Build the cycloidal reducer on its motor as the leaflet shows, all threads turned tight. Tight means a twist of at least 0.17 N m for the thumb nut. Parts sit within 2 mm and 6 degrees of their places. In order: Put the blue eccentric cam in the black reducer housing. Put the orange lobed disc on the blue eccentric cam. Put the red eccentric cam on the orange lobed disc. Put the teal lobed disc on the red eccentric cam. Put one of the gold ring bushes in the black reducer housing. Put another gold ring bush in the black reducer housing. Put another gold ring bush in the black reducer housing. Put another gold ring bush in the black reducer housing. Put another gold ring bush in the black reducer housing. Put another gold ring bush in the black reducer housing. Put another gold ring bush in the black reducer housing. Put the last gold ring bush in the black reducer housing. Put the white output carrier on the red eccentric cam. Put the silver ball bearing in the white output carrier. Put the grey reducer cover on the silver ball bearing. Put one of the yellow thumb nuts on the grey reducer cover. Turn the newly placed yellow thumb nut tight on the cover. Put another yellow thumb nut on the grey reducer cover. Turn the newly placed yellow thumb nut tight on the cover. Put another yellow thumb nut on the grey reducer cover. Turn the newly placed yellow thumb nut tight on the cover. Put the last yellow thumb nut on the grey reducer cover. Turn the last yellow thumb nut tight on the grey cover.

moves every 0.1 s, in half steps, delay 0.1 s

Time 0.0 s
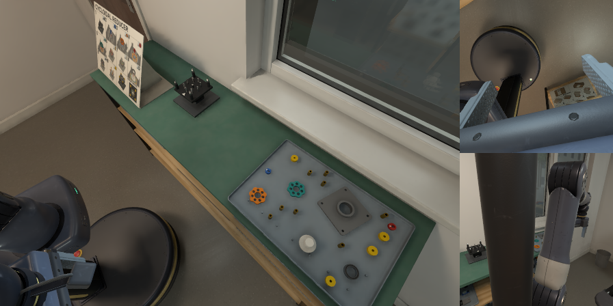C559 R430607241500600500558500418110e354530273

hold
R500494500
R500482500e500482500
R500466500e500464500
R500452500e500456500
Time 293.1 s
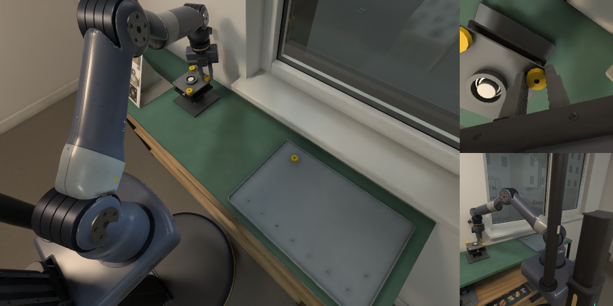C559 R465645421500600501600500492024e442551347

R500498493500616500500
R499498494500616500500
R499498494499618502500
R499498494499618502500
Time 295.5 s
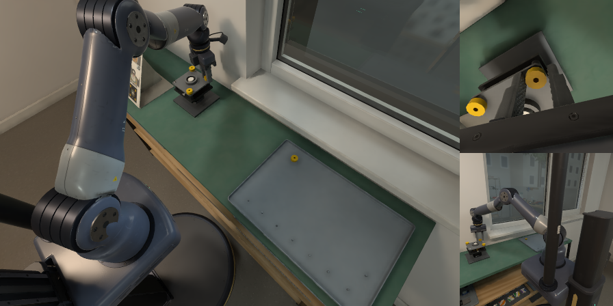C559 R465645421500600500562500422030e442551346

R499498497499384502500
R501498498500382500500
R499496497500384500500
R498498496500384500500
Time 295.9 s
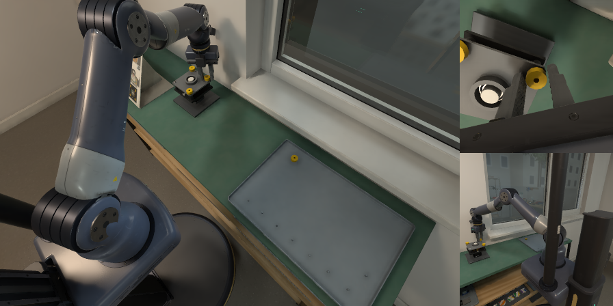C559 R465645421500600500600500498030e442551347

R499498497500384500500
R499498497500384500500
R499498497500384500500
R498498496500384500500
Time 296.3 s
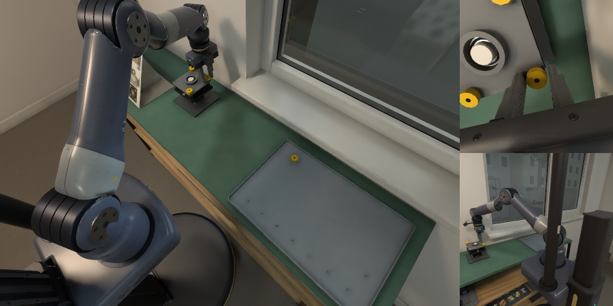C559 R464645421500600500566500575030e442551347

R501496496500384500500
R501496496500384500500
R501498496500392500500
R499498497500432500500
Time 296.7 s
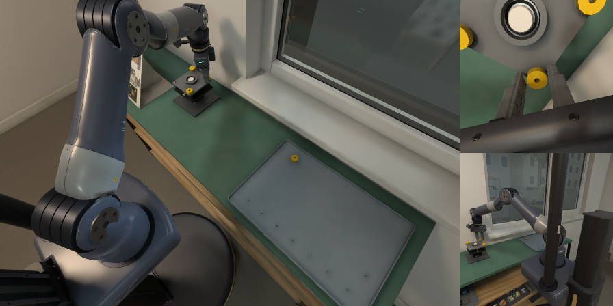C559 R464645421500600500485500599030e441551346

R499498497500476500500
hold
hold
R499498497502548501489
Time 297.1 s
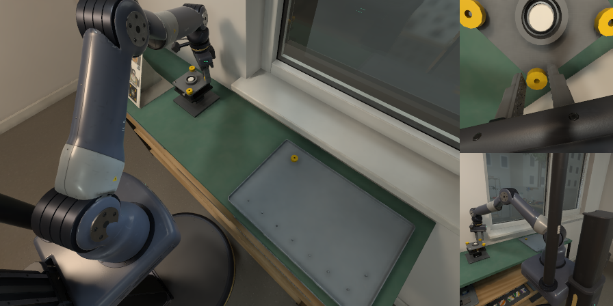C559 R464645421500600500465500594030e441551347

R501498498502598501500
R501498498500616500500
R502498497500616500500
R502498497500616500500
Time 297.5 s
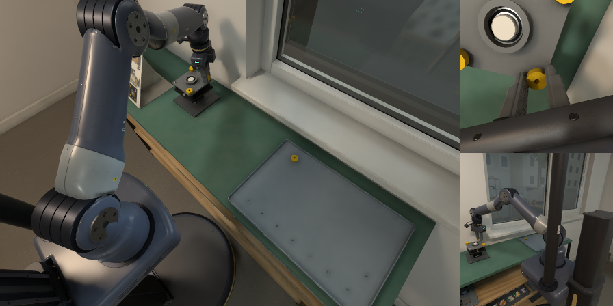C559 R464645421500600500533500594024e442551347

R502498497500616500494
R502498497500618500500
R502498494500616500500
R502498494500616500500
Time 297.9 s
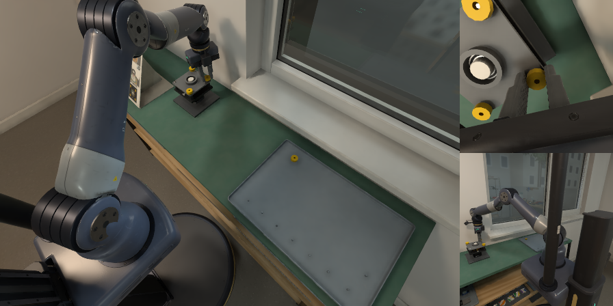C559 R464645421500600500593500536024e442551347

R502498494500618500500
R499498497500618500500
R501498498500618500500
R502498497500618500500
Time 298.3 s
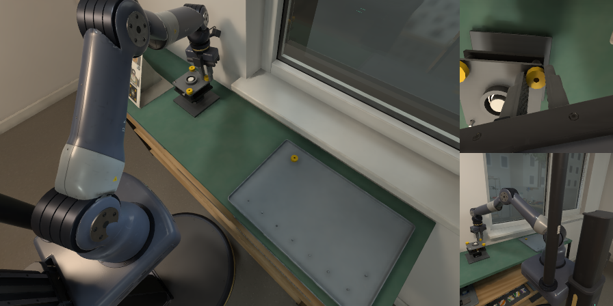C559 R465645421500600500587500450022e442551347

R502498497500616500500
R502498497500616500500
R501498496500618500500
R501498496500618500500
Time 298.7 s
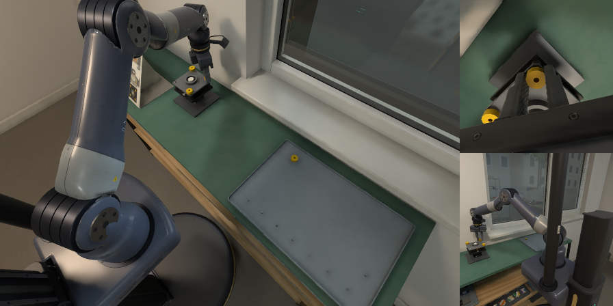C559 R465645421500600500517500402022e442551347

R501498496501616498500
R501498496501618498500
R501498496500616500500
R501498496500616500500
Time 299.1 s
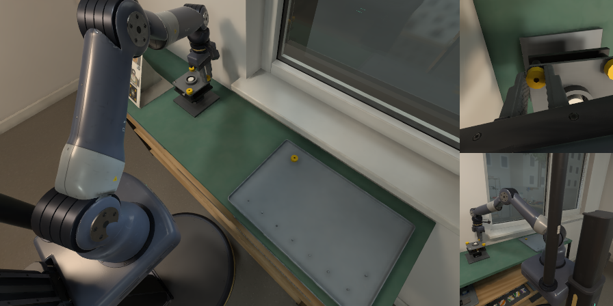C559 R465645421500600500435500424022e442551347

R499498494501608498510
R499498494501566498507
R501498496500514500500
R501498498500454500500
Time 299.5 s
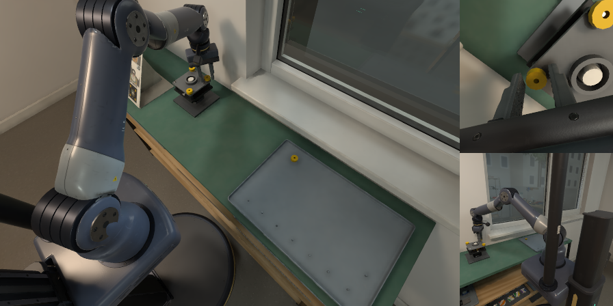C559 R465645420500600500403500475029e442550346

R501498498500408500500
R499498497500388500500
R499498497500384500500
R501498498500384500500
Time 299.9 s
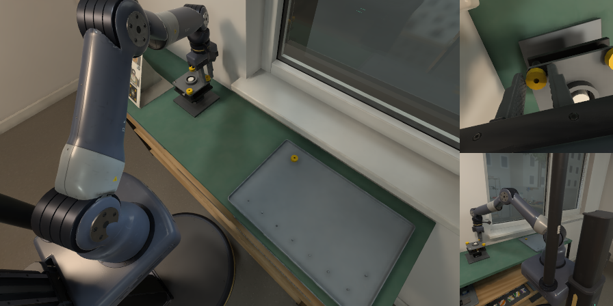C559 R465645420500600500440500420029e442551346

R501496498500384500500
R499498497499384502500
R499498497499384502500
R501498498500384500500
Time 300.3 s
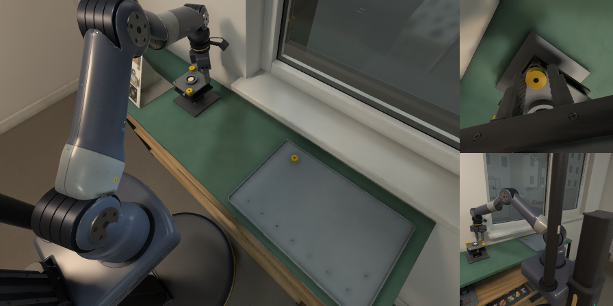C559 R465645421500600500523500403029e442551347

R501496498500382500500
R499496497500382500500
R498498499500384500500
R497498498500386500500
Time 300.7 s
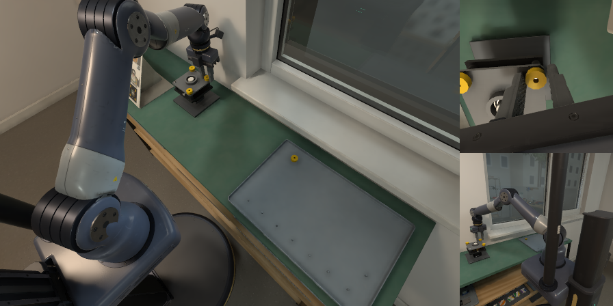C559 R465645421500600500590500456029e442551347

R498498496500384500500
R499498497500382500500
R499498497500382500500
R499498497500384500500
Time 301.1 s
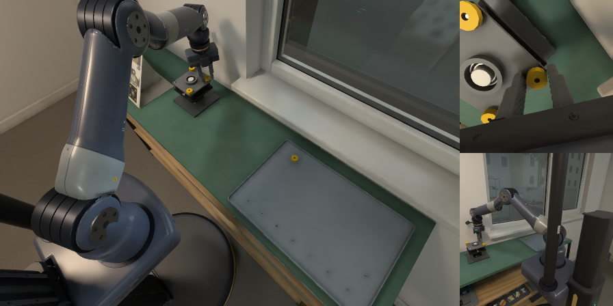C559 R464645421500600500591500541029e442551347

R501496496500384500500
R501498496500382500500
R501498496500384500500
R499498494500384500500
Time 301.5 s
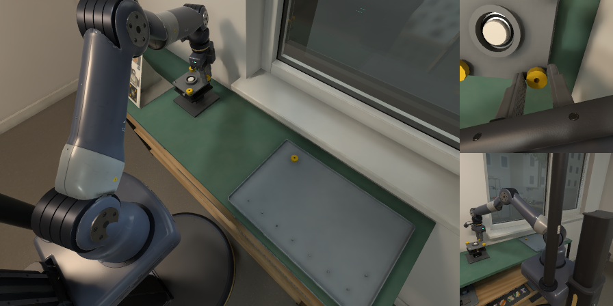C559 R464645421500600500527500596029e442551347

R499498494500392500500
R499498497500432500500
R499498497500476500500
hold
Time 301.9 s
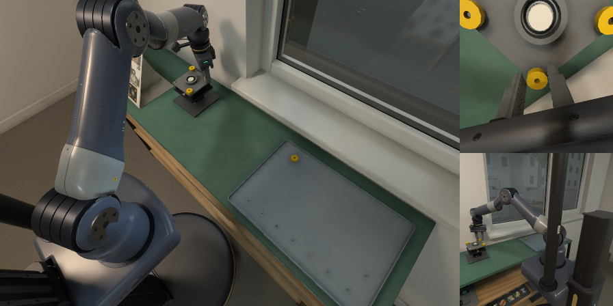C559 R464645420500600500465500594029e442551346

hold
R501498498500550500489
R501498498500598500500
R499498497500614500500
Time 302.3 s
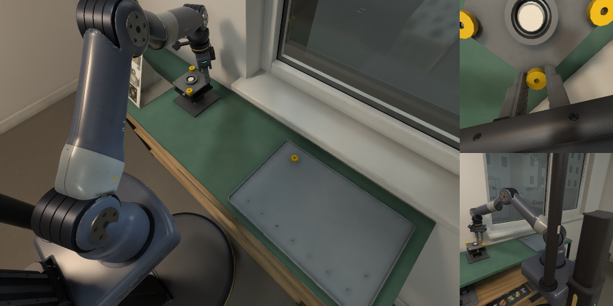C559 R464645421500600500490500599023e442551347

R499498497500616500500
R499498497500618500500
R501498496500616500500
R501498496500618500500
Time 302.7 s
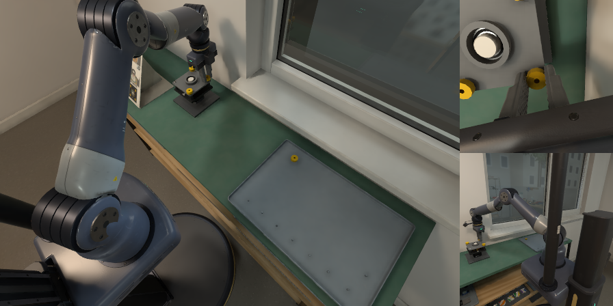C559 R464645421500600500569500572023e442551347

R501498496500618500500
R501498496500618500500
R501498496500616500500
R501498496500616500500
